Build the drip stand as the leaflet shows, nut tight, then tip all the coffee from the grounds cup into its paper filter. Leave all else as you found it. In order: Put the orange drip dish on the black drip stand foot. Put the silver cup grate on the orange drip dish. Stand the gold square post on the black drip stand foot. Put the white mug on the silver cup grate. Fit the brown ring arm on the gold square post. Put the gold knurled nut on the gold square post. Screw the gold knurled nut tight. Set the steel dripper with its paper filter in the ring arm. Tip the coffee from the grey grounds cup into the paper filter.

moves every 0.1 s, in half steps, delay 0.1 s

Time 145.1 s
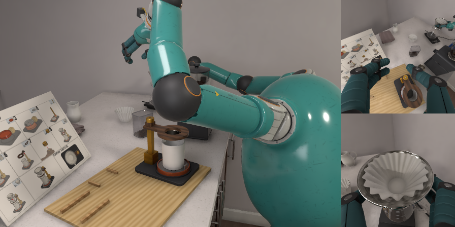C521 R484602658420544542546500589074t500451645i512547646m488536646e591598596 L475542478458567561583501556035t500527645i512474647m488474646e503546382

R548438458500496500500e546510519
R565442442499494498500e566516526
R574446437499494498500e570512526
R576446431500492500500e568504521
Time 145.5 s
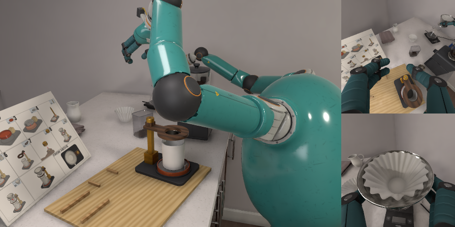C521 R493589650419544540544500590074t500451645i512547646m488536646e601599600 L475542478458567561583501555035t500527645i512474647m488474646e503546382

R574442432500492500500e564496516
R576444431500494500500
R574450432497494499500
R574444432497492499500
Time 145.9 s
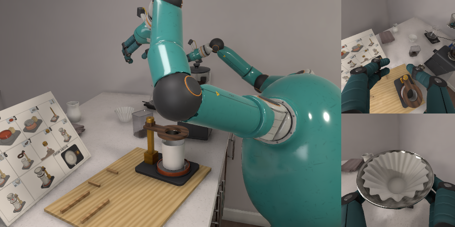C521 R510577635418544537540499591073t500451645i512547646m488536646e615599604 L475542478458567561583501556035t500527645i512474647m488474646e504546381

R574442432499492498500
R574444432500492500500e542478507
R574444432498492501500e536478505
R575444434497494499500e534470506
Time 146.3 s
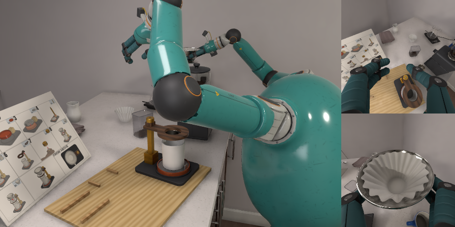C521 R526565620416543533536499593073t500451645i512547646m488536646e626595606 L475542478458567561583501556035t500527645i512474647m488474646e504546381

R575444434499494498500e532464505
R574444432499492498500e527462504
R574442432500492500500e524456501
R571444436498494501500e522458500
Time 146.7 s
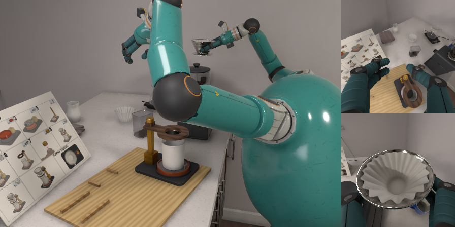C521 R543553605415544528531499595073t500451645i512546646m488535646e633587607 L475542478458567561583501556035t500527645i512474647m488474646e503546382

R559454447498494501500e514462499
R543466462e511472500
R522482480499498498500
hold
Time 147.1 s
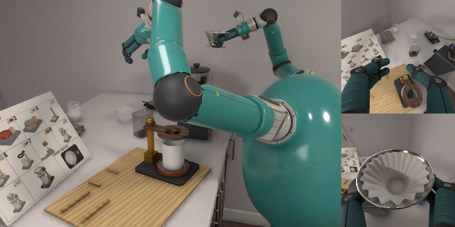C521 R556544593414544525528500596073t500451645i512546646m488535646e637580607 L475542478458567561583501556035t500527645i512474647m488474646e504546381

hold
hold
hold
hold
hold
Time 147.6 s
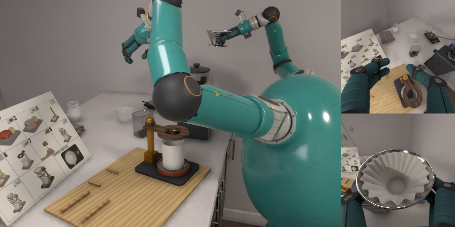C521 R556542592414544525528500596073t500451645i512546646m488535646e637579607 L475542478458567561583501556035t500527645i512474647m488474646e503546382

B499501500
B497504502
B494509504
B491514506
R500498494 B488518508
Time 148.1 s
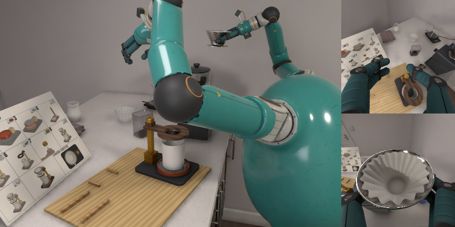C521 R555543589414544524527500596073t500451645i512546646m488535646e636579605 L475542474458567561583501556035t500527645i512474647m488474646e504546379

B485522510
B482526511
B480529513
B478531514
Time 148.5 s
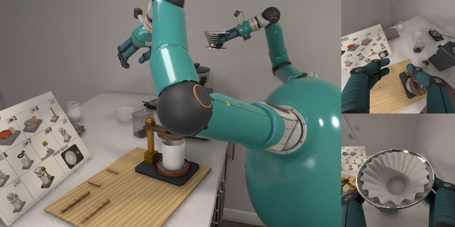C521 R552543575413544521524500597073t500451645i512546646m488535646e632579595 L475542458456567560581501559035t500527645i512474647m488474646e506546365

B477533515
B476535516
B475536517
B474537517
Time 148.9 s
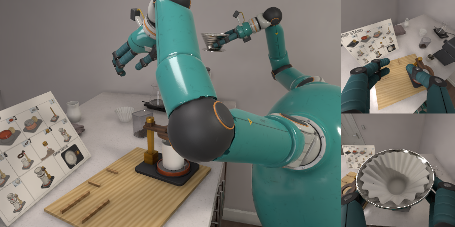C521 R547543555412544517519500598073t500451645i512546646m488535646e626579579 L475542434453567558578501563035t500527645i512474647m488474646e511546343

B474537516
B475536516
B476534516
B477533515
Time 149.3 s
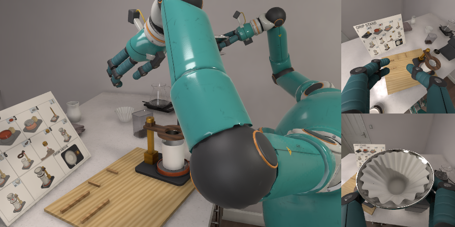C521 R543542532411544513514500599072t500451645i512546646m488535646e621579560 L477542407450567555575501566035t500527645i512474647m488474646e518546319

B479531514
B481528513
B483524511
B486521509
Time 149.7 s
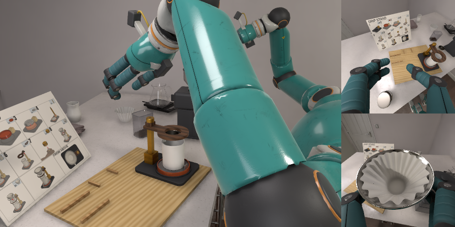C521 R540542513411544509510500599072t500451645i512546646m488535646e617579544 L480542386448567553572501569035t500527645i512474647m488474646e525546299

B489517507
B491512506
B494508504
hold
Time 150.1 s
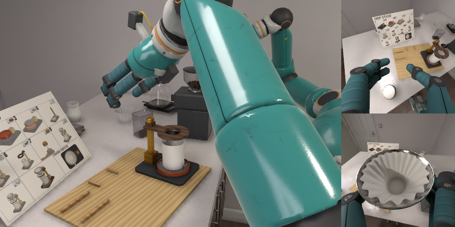C521 R539542504411544507508500600072t500451645i512546646m488535646e615579535 L482542376447567552570501571035t500527645i512474647m488474646e529546288

hold
hold
hold
hold
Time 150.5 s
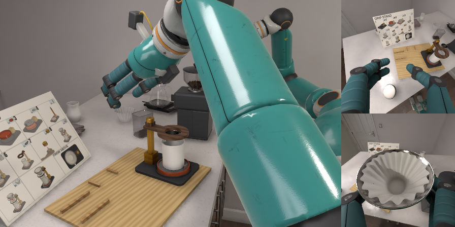C521 R539543504411544507508500600072t500451645i512546646m488535646e615579534 L482542376447567552570501571035t500527645i512474647m488474646e529546287

hold
hold
hold
R487516490500494500500
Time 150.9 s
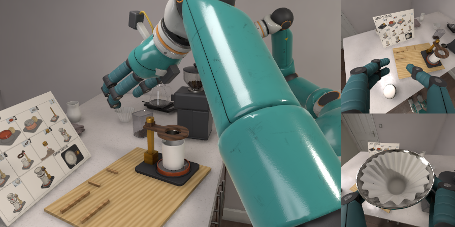C521 R539543504410544507508500600072t500451645i512546646m488535646e615579534 L482542375447567552570501571035t500527645i512474647m488474646e529546287

R472534479500488500500
R455556468502480499500
R443570460502476499500
R438578456502474499500
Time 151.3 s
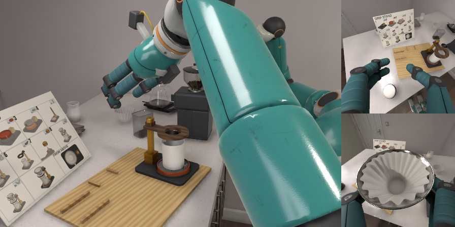C521 R531552498411545498497499600072t500451645i512546646m488535646e612585534 L482542375447567552570501571035t500527645i512474647m488474646e529546287

R438576456502472499500
R437578454501472497500e463568478
R438576456499474498500e465564475
R438576456500472500500e468560474
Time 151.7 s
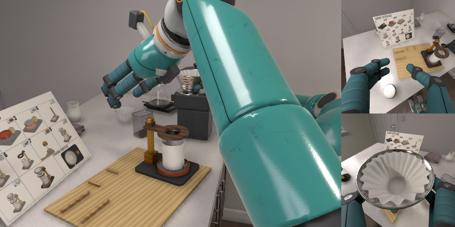C521 R517569488413546480477498597072t500451645i512546646m488535646e604599530 L482542375447567552570501571035t500527645i512474647m488474646e529546287

R438578456502472499500
R439576455502474499500
R440572457502474499500
R451560463500478500500
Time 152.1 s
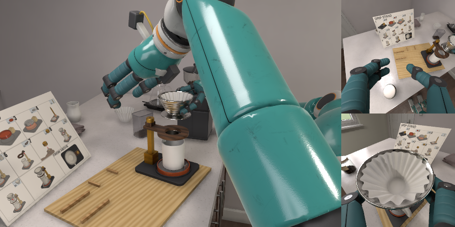C521 R504586478420547463457497590072t500451645i512546646m488535646e598611525 L482542375447567552570501571035t500527645i512474647m488474646e529546287

R465544475500486500500
R482524488500494500500
R496506495500498500500
hold
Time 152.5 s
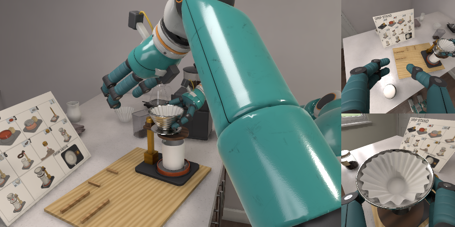C521 R497594473424547456449497586072t500451645i512546646m488535646e593616520 L482542375447567552570501571035t500527645i512474647m488474646e529546287

hold
hold
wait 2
R505498507
R511498511
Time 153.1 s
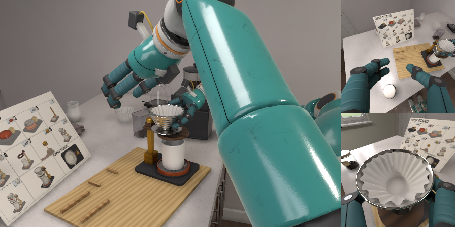C521 R497594473424547456449497586072t500451645i512546646m488535646e593616520 L482542375447567552570501571035t500527645i512474647m488474646e529546287

R518498519501500497500
R522498524
R519502521501500497500
R514508514e513508501
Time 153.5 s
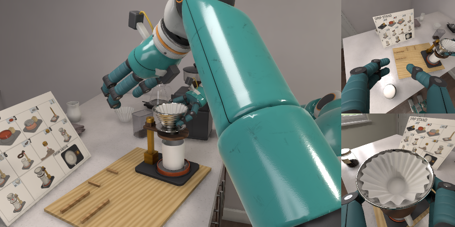C521 R501593478424548456449497586072t500451645i512546646m488535646e597615522 L482542375447567552570501571035t500527645i512474647m488474646e529546287

R507512506
R503512501
hold
R500502500
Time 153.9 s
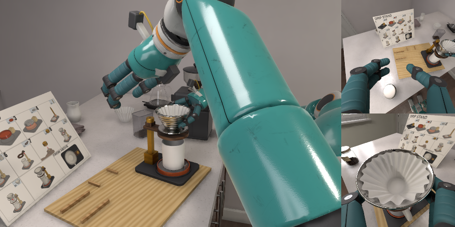C521 R503596479425549457449497586072t500451645i512546646m488535646e599617522 L482542375447567552570501571035t500527645i512474647m488474646e529546287

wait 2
R500500500
R500502500
R500506500
R500508500
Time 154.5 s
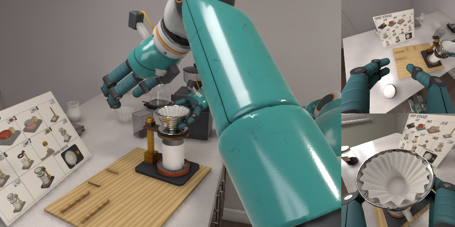C521 R502596479425549457449497586072t500451645i512546646m488535646e600617522 L482542375447567552570501571035t500527645i512474647m488474646e529546287

R500508500
R501510497
R501510497
R500510500
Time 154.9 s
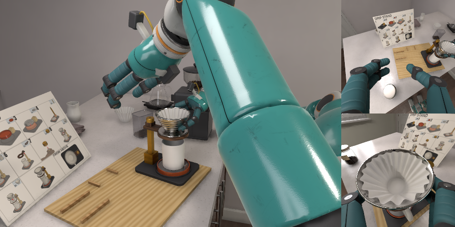C521 R502599479425549456449497586071t500452645i512545646m488534646e600619522 L482542375447567552570501571035t500527645i512474647m488474646e529546287

R500510500t500517499i500483498m500487497
R500510500
R500498500
R500498500
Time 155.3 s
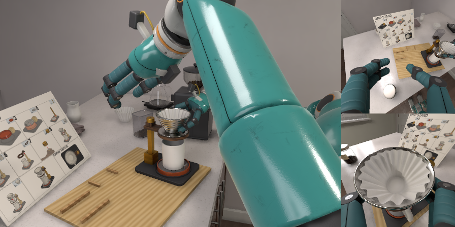C521 R503600479424549457449496586068t500453645i512544646m488532646e601620522 L482542375447567552570501571035t500527645i512474647m488474646e529546287

hold
hold
hold
hold
